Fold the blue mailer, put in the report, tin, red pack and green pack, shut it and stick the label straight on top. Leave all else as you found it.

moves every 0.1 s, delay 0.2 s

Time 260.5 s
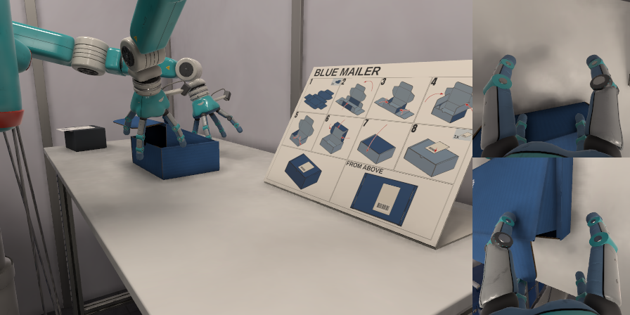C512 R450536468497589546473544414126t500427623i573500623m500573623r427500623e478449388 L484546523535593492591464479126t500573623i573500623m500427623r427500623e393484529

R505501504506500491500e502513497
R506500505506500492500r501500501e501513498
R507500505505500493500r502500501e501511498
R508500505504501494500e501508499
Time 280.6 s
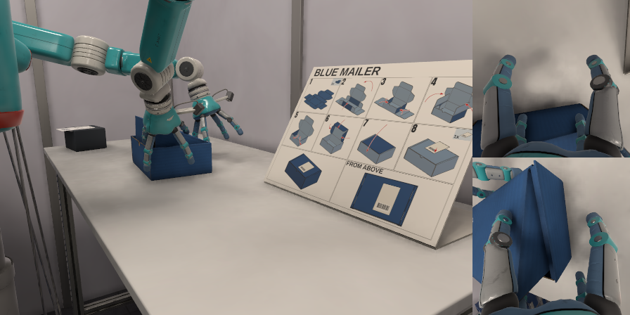C512 R456544473499585552447544428126t500423621i573500623m500573623r430500624e476447397 L485546514534593489588464470126t500573623i573500623m500427623r428500623e395484525

Rt500516505r500500499
R496501498t500517505
R492497496499500500500
R488494495500501500500t500515505r501500501
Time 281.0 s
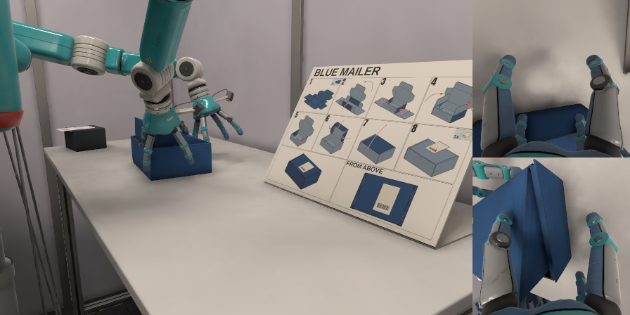C512 R456544473499585552447544427126t500425622i573500623m500573623r428500623e476447398 L485546514534593489588464470126t500573623i573500623m500427623r427500623e395484525

R485492495499501501500t500514504r501500501
R483490495498500503500t500511503r503500502
R480488496498497504500t500509503e496486505
R478488497499494503500t500505502r505500502e496487506
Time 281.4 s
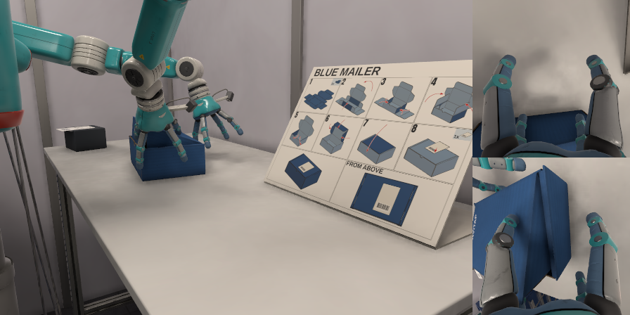C512 R452542472499585552446544428126t500432625i573500623m500573623r425500622e476447396 L485546514534593489588464470126t500573623i573500623m500427623r427500623e395484525

R476489498500493502500t500501500r503500501e497491506
R475491499501494502500t500497499r500500499e497495507
R481502499500496502500t500495498r498500499e500505506
R490514499499497501500t500494498
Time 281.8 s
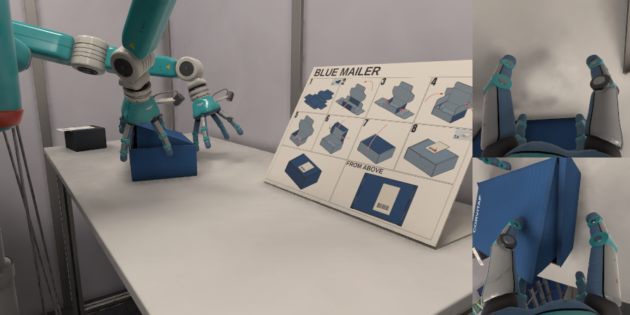C512 R442538471492586551450541424122t500437626i573500623m500573623r429500624e475443398 L485546514534593489588464470126t500573623i573500623m500427623r427500623e395484525

R494519498t500496499
R496518498t500497499
R497516499
R499514499
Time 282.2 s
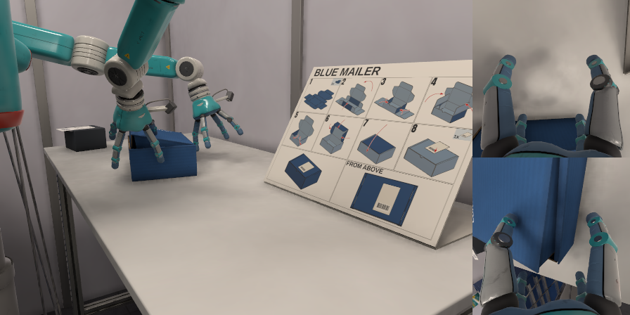C512 R438543470489586551453540422126t500429624i573500623m500573623r427500623e476448399 L485546514534593489588464470126t500573623i573500623m500427623r427500623e395484525

R500510500
R500507500
R500504500e499501505
Re499499504
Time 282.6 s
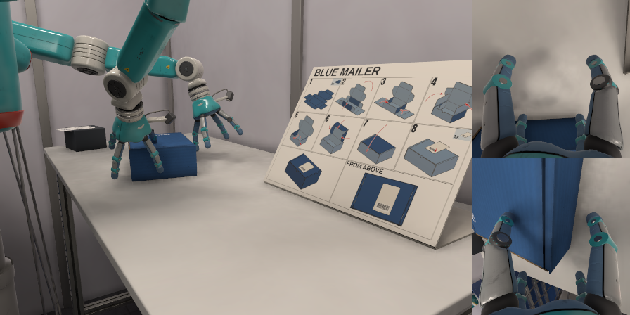C512 R437548470489586551453540422126t500427623i573500623m500573623r427500623e477455399 L485546514534593489588464470126t500573623i573500623m500427623r427500623e395484525

hold
Rt500502502
Rt500503502
hold
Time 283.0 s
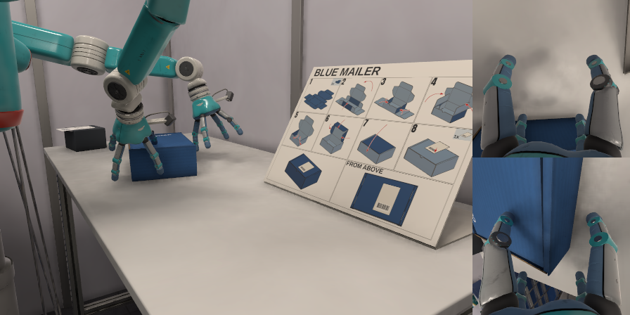C512 R437549470489585551453541422126t500426622i573500623m500573623r427500623e477455400 L485546514534593489588464470126t500573623i573500623m500427623r427500623e395484525

R500497499 L499495501
R502480496498501501500t500504501 L498478504
R505463492497502501500e493454496 L496460508
R511462483495505500500t500500499 L490453511500499500500
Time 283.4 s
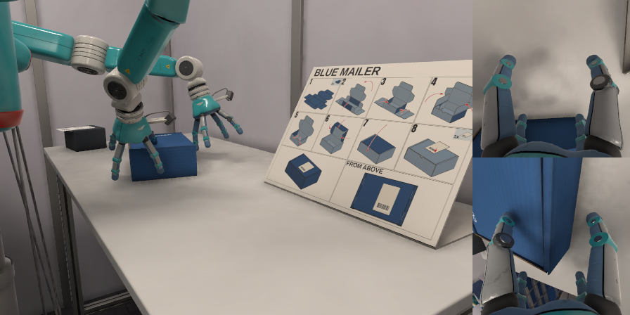C512 R438546469489586550452540422126t500428624i573500623m500573623r427500623e477452399 L485542515534593489588464470126t500573623i573500623m500427623r427500623e394483527

R517472473492507500500t500498499 L483456513500497500500
R524480464489510501500 L476467515500494501500
R528484459488511501500e488465474 L469478517499492501500
R528486458488511500500e493480464 L461487519499489501500e470503539
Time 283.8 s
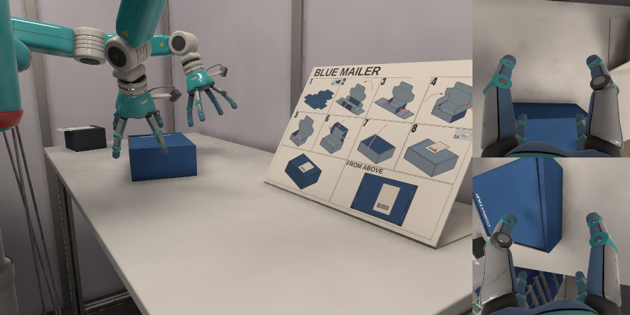C512 R444534461493590543446533423126t500428623i573500623m500573623r427500623e474436395 L480526519535593490589464473126t500573623i573500623m500427623r427500623e391477537

R528487459488511500500e496493457 L456491519499488502500
R529486458487511501500e497503452 L454493519499488502500
R529486457487511501500e497510450 L454495520500487502500
R528487458487511501500e496514453 L452494521500486502500
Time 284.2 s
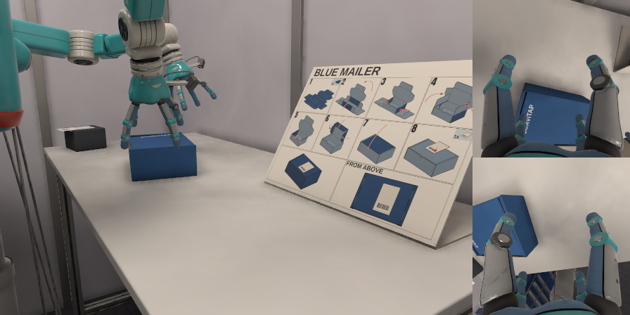C512 R459528440498597525431517430126t500428623i573500623m500573623r427500623e470427374 L460521529534594496594466490126t500573623i573500623m500427623r427500623e375476558

R527488459488511500500e493512461 L450494521499486502500
R529487458488511500500e490504469 L451495521499487502500
R528486460488510500500 L453494521499487502500
R517491475492507500500 L455494520499487502500
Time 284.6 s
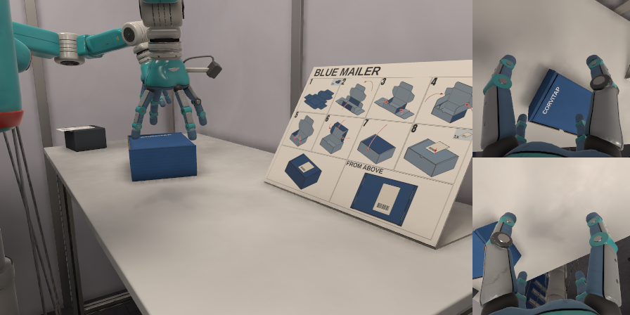C512 R470524424500600509421506438126t500428623i573500623m500573623r427500623e468431359 L442519538532595502594468508126t500573623i573500623m500427623r427500623e362476567

R505497491 L455495520500487503500
L454495520500488502500
L454494520499488502500
L452493521499487502500
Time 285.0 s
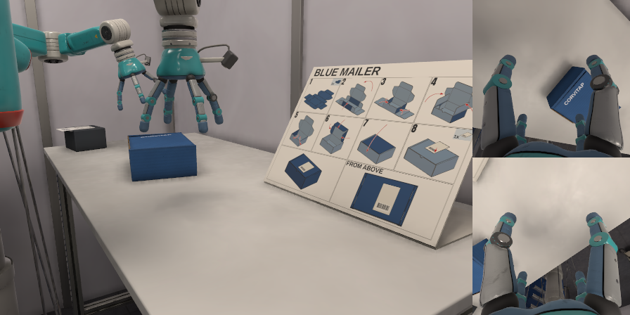C512 R476521415500600500417500445126t500428623i573500623m500573623r427500623e465431353 L422517547529595507592470527126t500573623i573500623m500427623r427500623e344474574

L451494522499486502500
L452495522500486502500
L457495519500488502500
L474496511500493502500
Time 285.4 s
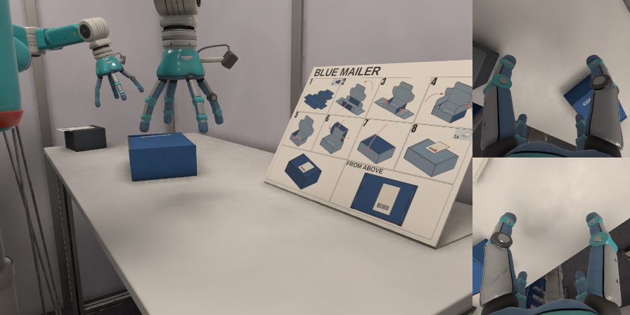C512 R476521415500600500417500445126t500428623i573500623m500573623r427500623e465431353 L401515556525596511585473545126t500573623i573500623m500427623r427500623e324469578

L491497503
hold
L500499500500500500500
hold
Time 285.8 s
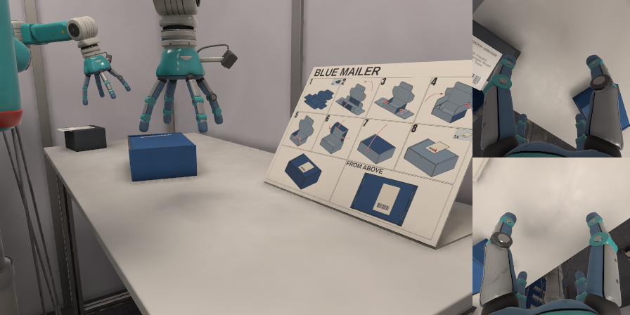C512 R476521415500600500417500445126t500428623i573500623m500573623r427500623e465431353 L392514561522597514581474552126t500573623i573500623m500427623r427500623e312463577

hold
Li504500499r496500498
Li510500495r490500495
Li518500489r483500490
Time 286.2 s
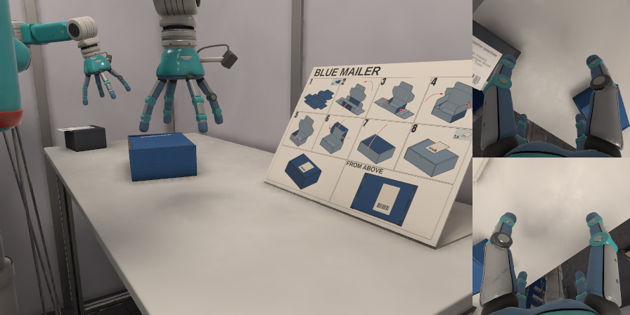C512 R476521415500600500417500445126t500428623i573500623m500573623r427500623e465431353 L392514561522597514581474552126t500573623i574500623m500427623r426500623e312463577

Li515500491r485500491
Li511500492r489500492
Li508500494r492500493
Lr496500497
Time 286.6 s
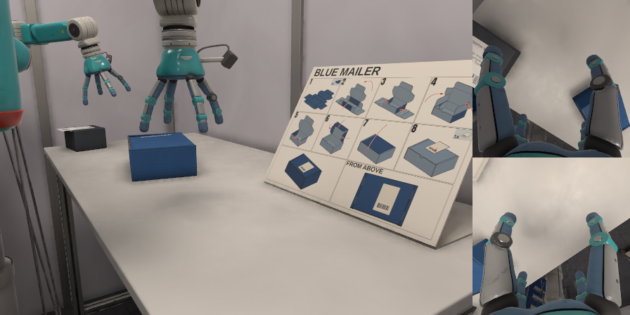C512 R476521415500600500417500445126t500428623i573500623m500573623r427500623e465431353 L392514561522597514581474552126t500573623i590500613m500427623r410500614e312463577

hold
L497499500t500496500m500505500r496500496
L482499505500498500500t500487500m500512500
L464500511500497500500m500512500
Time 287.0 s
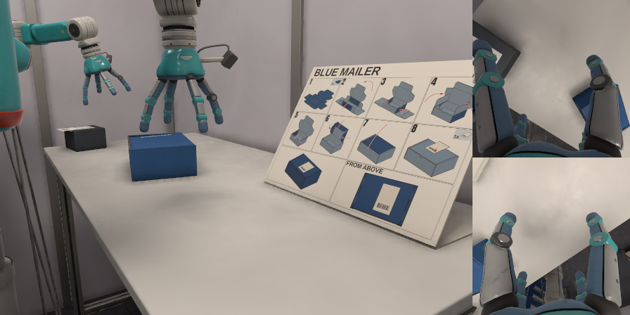C512 R476521415500600500417500445126t500428623i573500623m500573623r427500623e465431353 L392514561522597514581474552126t500572623i596500609m500427623r406500610e312463577

L454500513500497500500t500490500m500511500r499500499
R499498499 L451500513500496501500t500494500m500511500
L451501514499496501500t500495500m500511500
L452501514499497501500t500495500m500511500
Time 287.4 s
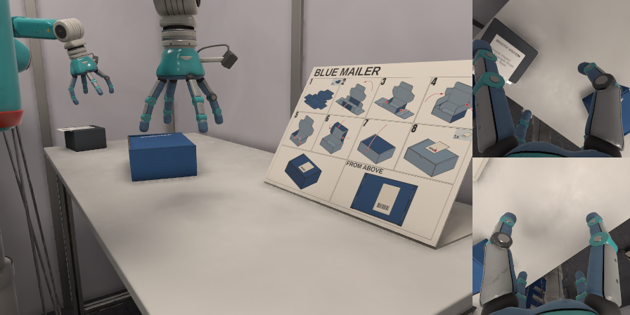C512 R476521415500600500417500445126t500428623i573500623m500573623r427500623e465431353 L377515565521597515579474556103t500558623i596500609m500442623r404500608e298456573

L455501513500497500500t500494500m500511500
L459503512500497500500t500493500m500510500
L465509510500497501500t500492500m500505500
L473516509500497501500t500492500m500504500
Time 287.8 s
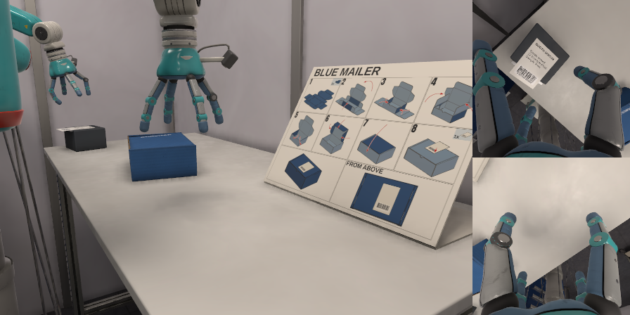C512 R476521415500600500417500445126t500428623i573500623m500573623r427500623e465431353 L355516572520597515576475560080t500550623i596500609m500457623r404500608e280431555

L482528507t500492500m500502500
L490535504t500496500i499500501m500513498r501500501
L496524501t500498500i500500499m500501500r500500501
Lt500499500m500498500
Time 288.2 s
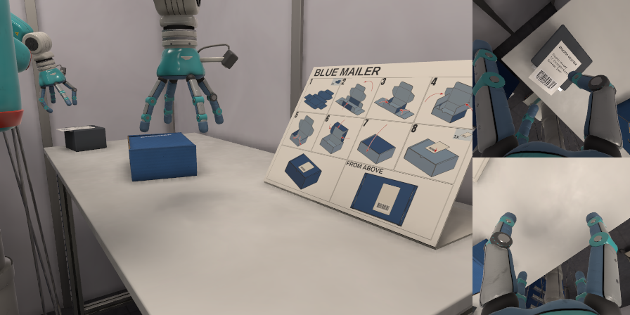C512 R476521415500600500417500445126t500428623i573500623m500573623r427500623e465431353 L346525575518597516574476562067t500541623i596500609m500460623r404500608e279429553

hold
Li502500498
Li502500498r498500498
Li502500498r498500498
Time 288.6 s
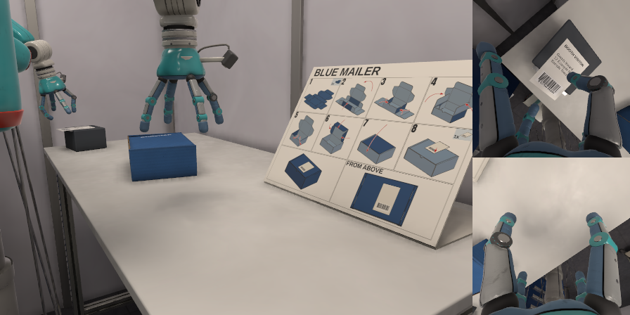C512 R476521414500600500417500445126t500428623i573500623m500573623r427500623e465431353 L346529575518597516574476562065t500540623i593500611m500461623r405500610e280432556

L500499500
L500499501i502500498
Li502500498
Li502500498
L500498499i502500498
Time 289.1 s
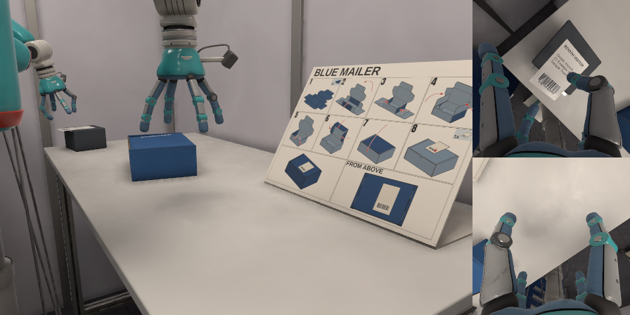C512 R476521415500600500417500445126t500428623i573500623m500573623r427500623e465431353 L346530575518597516574476562066t500540623i592500612m500461623r406500610e280432556

Li502500498
L501506499
L504520499500499500500
L504529499i504500497
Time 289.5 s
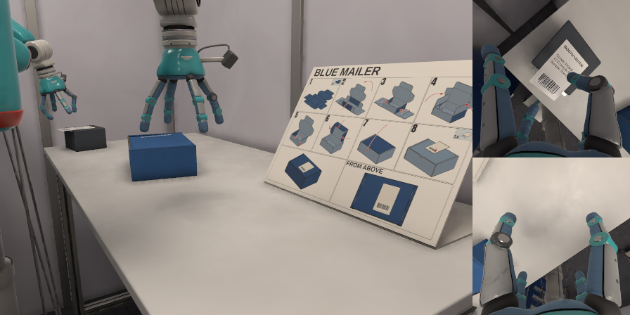C512 R476521415500600500417500445126t500428623i573500623m500573623r427500623e465431353 L346529575518597516574476562066t500540623i590500614m500461623r406500610e280432556

L503529500
L503520502i504500496
L505509504i503500497
L507501507i503500497
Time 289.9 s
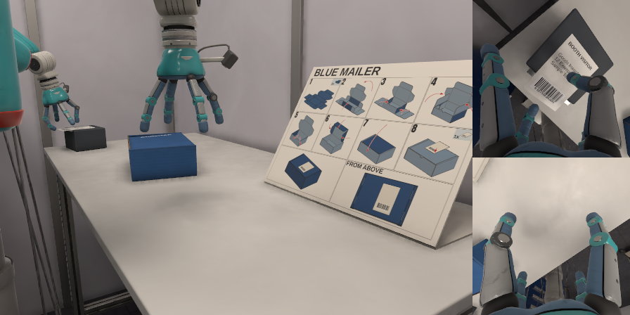C512 R476521415500600500417500445126t500428623i573500623m500573623r427500623e465431353 L348540575518597516574476563066t500540623i592500612m500461623r406500610e282442562

L509498507i502500498
L506497505t500498500i504500496m500503500
L502496502t500494499i503500497m500509499r499500499
L499495499t500495500i505500496m500505500r498500498
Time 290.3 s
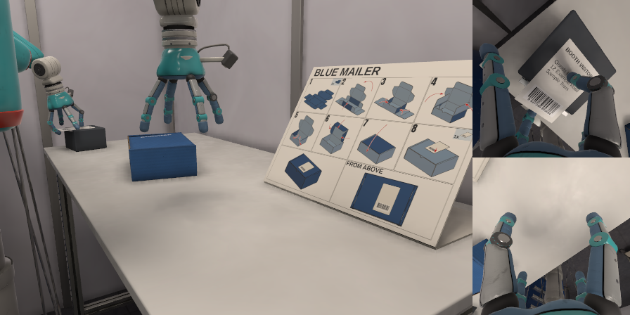C512 R476521415500600500417500445126t500428623i573500623m500573623r427500623e465431353 L351543577518597516574476563066t500540623i592500613m500461623r406500610e284446565

L497495498t500495500m500504500
L497495498t500496499m500504499r498500498
L497495498t500497500m500503500
L497496497t500496500m500504500
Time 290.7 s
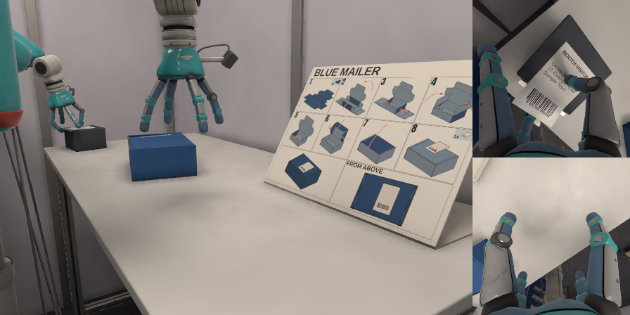C512 R476521415500600500417500445126t500428623i573500623m500573623r427500623e465431353 L351541578518597516574476563053t500534623i595500610m500467623r406500610e283445564

L497497497t500496501m500503501
L497497498t500496500m500504500
L497497498t500495500m500504500
L498497498t500495500m500505500
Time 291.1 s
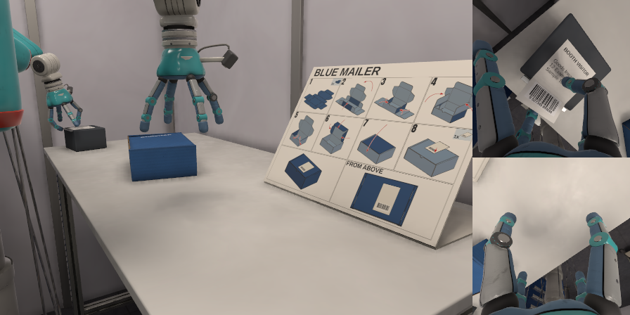C512 R476521415500600500417500445126t500428623i573500623m500573623r427500623e465431353 L350540577518597516574476563045t500529623i596500609m500471623r406500611e283443563

L498496498t500495500m500505500
L498496499t500495500m500510500
L499496499t500495500m500505500
L499496499t500492500m500508500
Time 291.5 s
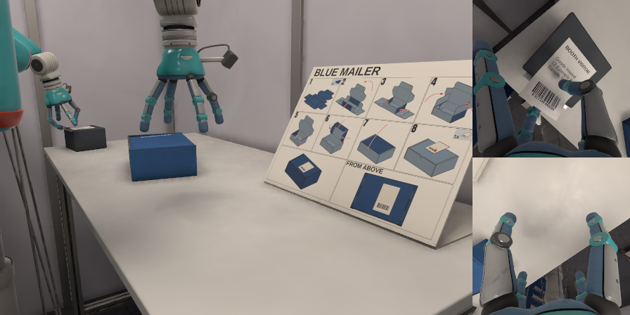C512 R476521415500600500417500445126t500428623i573500623m500573623r427500623e465431353 L349539576518597516574476563034t500524623i596500609m500476623r406500611e282442562

L499496500t500496499m500505498r498500498
L500496500t500497500m500503500r497500497
L500496499t500496500m500504500
L499497499r497500497
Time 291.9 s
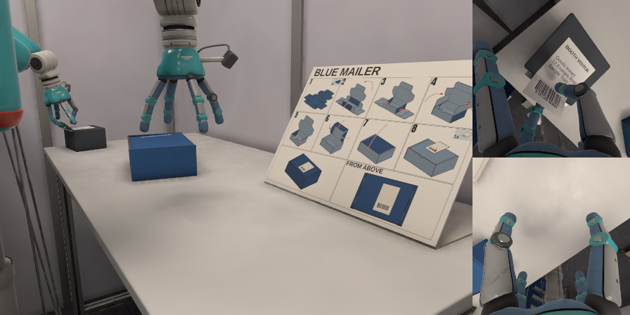C512 R476521415500600500417500445126t500428623i573500623m500573623r427500623e465431353 L349538576518597516574476563019t500516623i596500609m500484623r407500611e282441562

L498498499t500495500m500505500
L498499498t500495500m500505500
Lt500495500m500505500
L500498500t500495500m500505500
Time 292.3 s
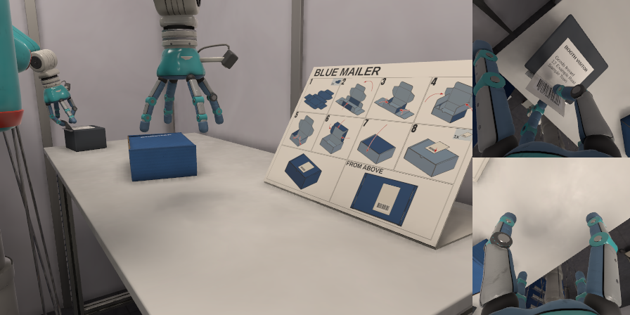C512 R476521415500600500417500445126t500428623i573500623m500573623r427500623e465431353 L349537576518597516574476563011t500512623i596500609m500487623r407500611e282440561

L500494501t500495500m500505500
L500490501t500496500m500506500
L501488500t500497498m500506497
L502486501t500493495i498500502m500512492r499500499
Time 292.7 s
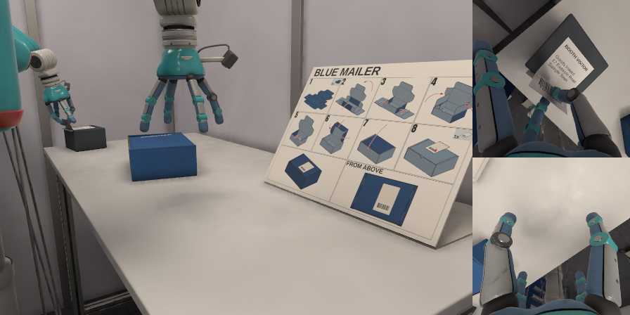C512 R476521415500600500417500445126t500428623i573500623m500573623r427500623e465431353 L348536576518597516574476563000t500506623i596500609m500493624r407500611e282439561

L502483502t500489492i495500504m500516488r502500502
L502478502i493500505m500515490r504500503
L502473501t500490494i494500504r505500504e494489490
L501469501i495500504
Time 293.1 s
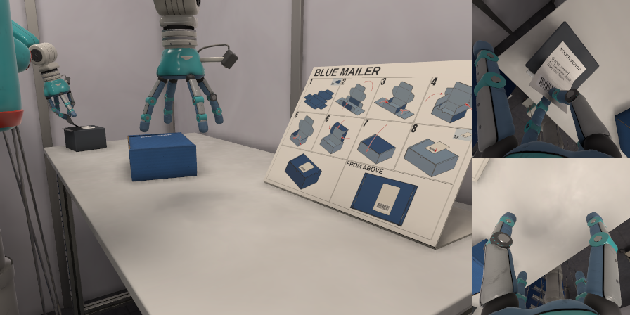C512 R476521415500600500417500445126t500428623i573500623m500573623r427500623e465431353 L349531576518597516574476563000t500504622i594500611m500495623r408500613e281436559

L500467501i494500504r504500503
L499467500
L499468499i494500503
L498476498i494500503
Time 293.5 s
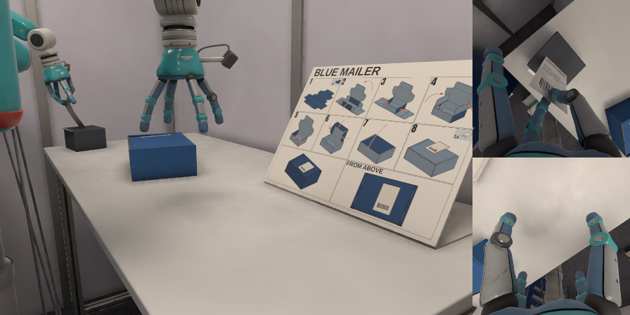C512 R476521415500600500417500445126t500428623i573500623m500573623r427500623e465431353 L350518577518597516574476563000t500504622i587500616m500495623r413500616e279430554

L499489499i494500503
L500497500i494500503
hold
hold
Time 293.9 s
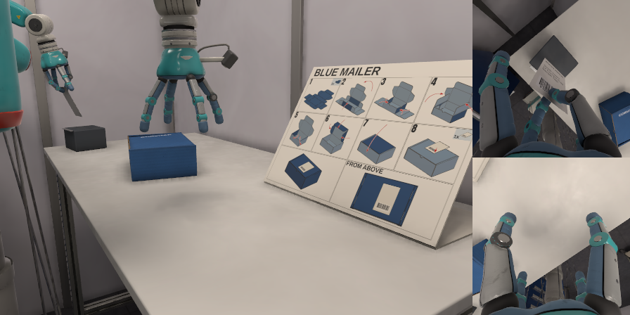C512 R476521414500600500417500445126t500428623i573500623m500573623r427500623e465431353 L350509576518597516574476563000t500504622i579500620m500495623r415500617e277426549

L518499485500502499500
L536500471501504498500
L544501466501505498500
L544501467501505498500
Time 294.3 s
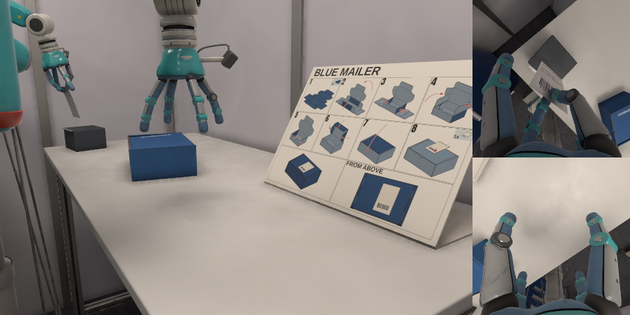C512 R476521414500600500417500445126t500428623i573500623m500573623r427500623e465431353 L353509574519597516574475562000t500504622i576500622m500495623r415500618e278428551

L542500468501505497500
L540500468501505497500e544550534
L542500467502505498500e557545529
L544500466502505498500
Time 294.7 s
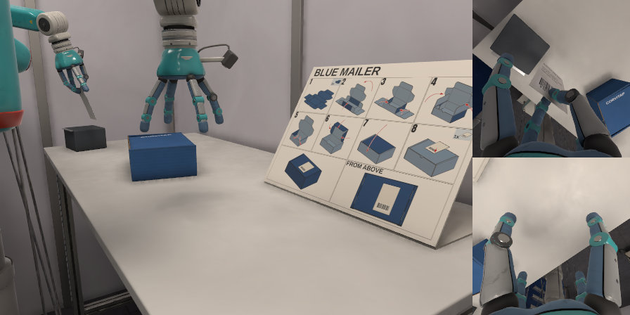C512 R476521415500600500417500445126t500428623i573500623m500573623r427500623e465431353 L372510560523596515578472556000t500504622i575500622m500495623r415500618e289447568

L544500466501505498500
L543501466500505497500
L543501465501505497500
L543500465501505498500
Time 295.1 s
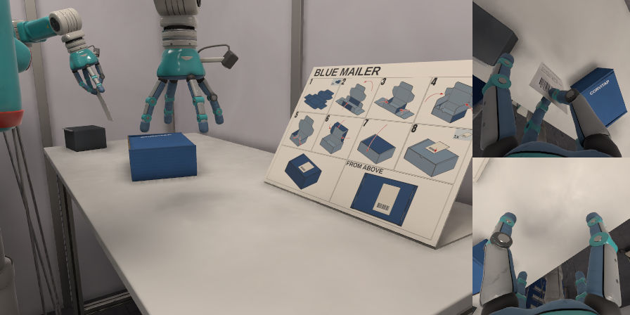C512 R476521415500600500417500445126t500428623i573500623m500573623r427500623e465431353 L391510546527595516581469549000t500504622i575500622m500495623r415500618e316465578

L544500465501506498500
L544500466501506497500
L543500466501505497500
L543500466501505497500
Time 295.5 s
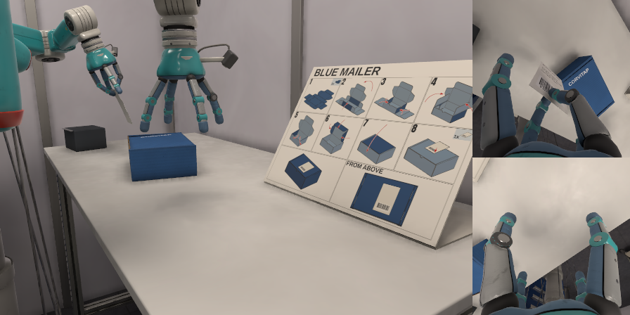C512 R476521415500600500417500445126t500428623i573500623m500573623r427500623e465431353 L410511531531594515584465542000t500504622i575500622m500495623r415500618e344473575

L542500467501505498500
L540499468501505498500
L540500468501505497500
L540502468501505497500
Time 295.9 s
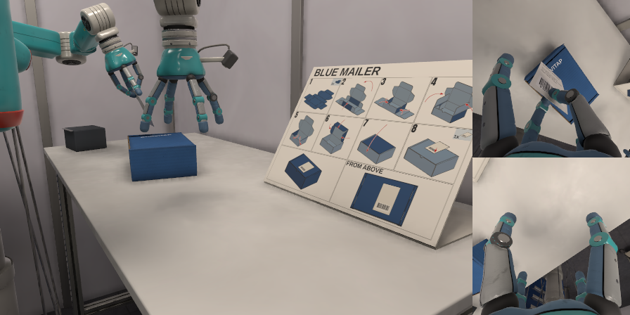C512 R476521415500600500417500445126t500428623i573500623m500573623r427500623e465431353 L429511516535593514586462535000t500504622i575500622m500495623r415500618e366476564

L536508470501505498500
L529511475501504498500
L516508485
hold
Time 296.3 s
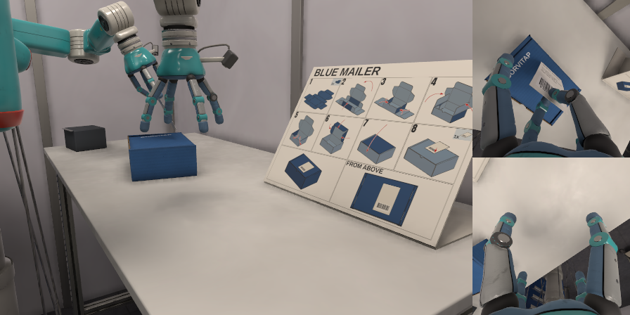C512 R476521415500600500417500445126t500428623i573500623m500573623r427500623e465431353 L448514501539591513587459527000t500504622i575500622m500495623r415500618e383476549

hold
hold
hold
hold
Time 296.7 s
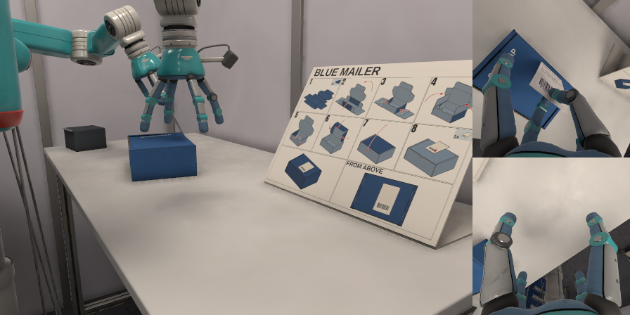C512 R476521415500600500417500445126t500428623i573500623m500573623r427500623e465431353 L451516499540591513587458526000t500504622i575500622m500495623r415500618e384477548

hold
hold
L499498499
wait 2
L497505499
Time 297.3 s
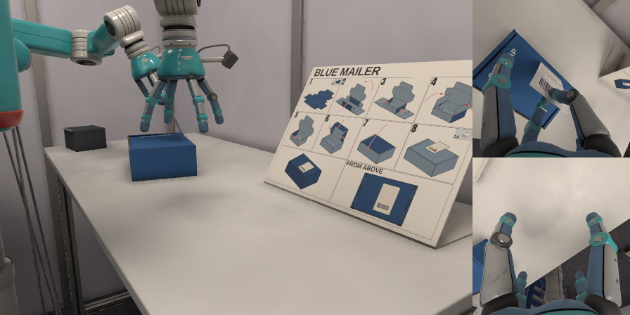C512 R476521415500600500417500445126t500428623i573500623m500573623r427500623e465431353 L451516499540591513587458526000t500504622i575500622m500495623r415500618e384477548

L495512499
L494513498
L493510497
L492510497
L492509498
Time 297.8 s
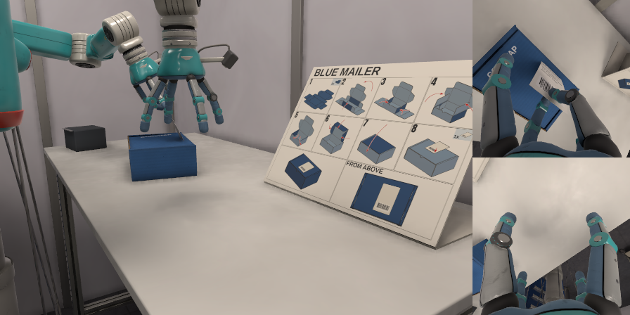C512 R476521415500600500417500445126t500428623i573500623m500573623r427500623e465431353 L449520499540591513587458527000t500504622i575500622m500494623r415500618e383479548

L491509497
L491510497
L491511497
L490510497
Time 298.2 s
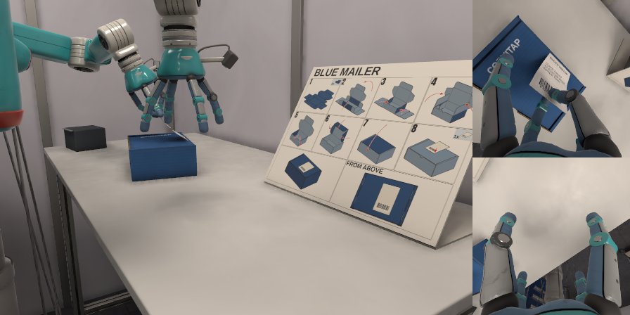C512 R476521415500600500417500445126t500428623i573500623m500573623r427500623e465431353 L446524498540591512587458526000t500504622i575500622m500495623r415500618e381482549

L491510497
L491510497
L492510497
L493510498
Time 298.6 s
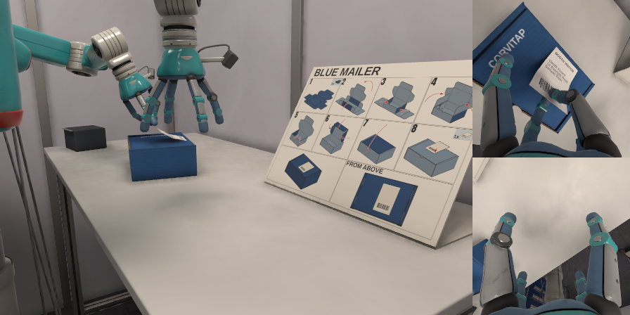C512 R476521415500600500417500445126t500428623i573500623m500573623r427500623e465431353 L442529497540591513587458526000t500504622i575500622m500495623r415500618e380485550

L494510498
L495510498500500501500t500493496m500512493
L499505500498500505500t500498499m500504498
L504500501497500510500t500501500m500499500
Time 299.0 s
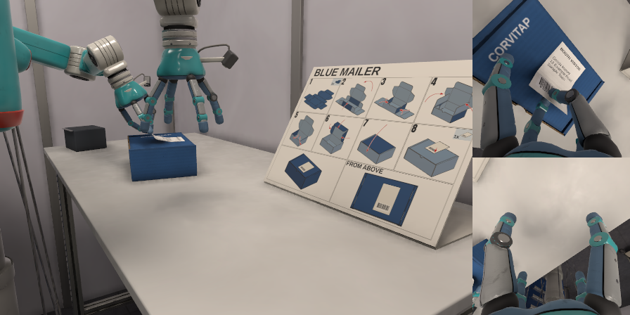C512 R476521415500600500417500445126t500428623i573500623m500573623r427500623e465431353 L439534496540591513587458526000t500504622i575500622m500495623r415500618e378489550

L506498502496500513500t500502500m500498500
L507498502496500514500t500500499m500500499
L508499502496500515500t500501500m500499500
L509501502495500516500t500504500m500496500
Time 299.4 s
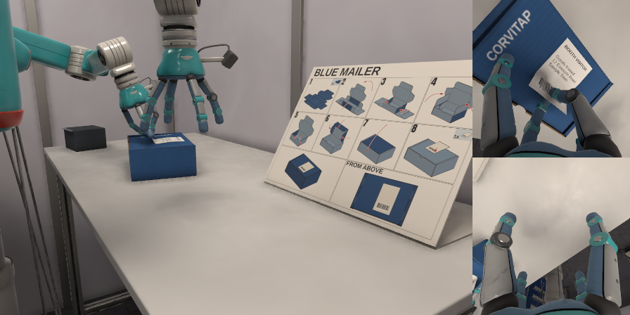C512 R476521415500600500417500445126t500428623i573500623m500573623r427500623e465431353 L440536496528596509591470528000t500505622i575500622m500493623r415500618e380488548

L509502502495500515500t500515501i510500495m500484501r495500496
L508503502495500514500t500509501i512500494m500489502r493500494
L507503502496500514500t500510500i511500493m500481502
L507504502496500513500t500513500i509500493m500473502
